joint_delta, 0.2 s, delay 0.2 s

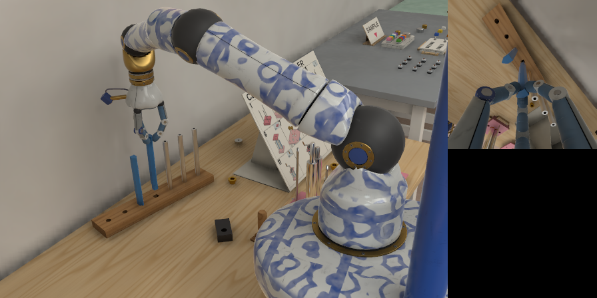R joints 3 62 -39 58 38 71 46, 633 -215 206, 1 2 -100, 10 -100 -2, 9, tips 0 -12 146, 11 6 146, -11 7 147. Torso joints 585. Base. Camera -45 716 785, 39 -78 -48, -90 -42 -5

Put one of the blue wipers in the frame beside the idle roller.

R474390455600476529534491t500515492i481488487m520489487 B500500500
